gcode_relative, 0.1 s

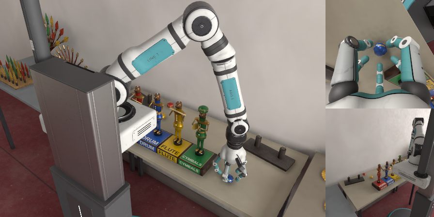R 328 -357 45, 1 0 -100, 21 98 0, 62, tips 0 -39 147, 37 -12 146, 23 32 147, -23 32 147, -37 -12 147. Base. Camera -527 -656 905, 67 51 -53, 60 -80 0

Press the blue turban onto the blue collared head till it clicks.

G91 G1 X0.0 Y0.0 Z0.0 A0.0 B0.0 C0.0 S62.3
